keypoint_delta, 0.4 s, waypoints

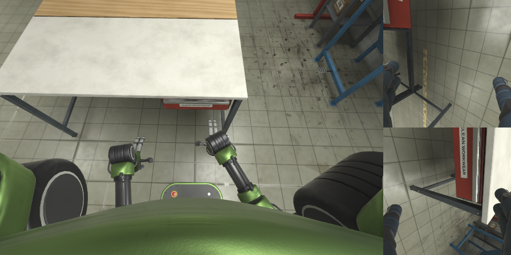R 103 824 324, 2 69 72, 2 -72 69, 126, tips 0 -75 146, 12 74 147, -12 74 147. L -250 824 228, 1 82 57, -2 57 -82, 126, tips 0 75 145, 12 -74 147, -12 -74 146. Base. Head 0 66. Camera 1655, 0 91 41, 100 0 0

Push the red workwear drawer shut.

done
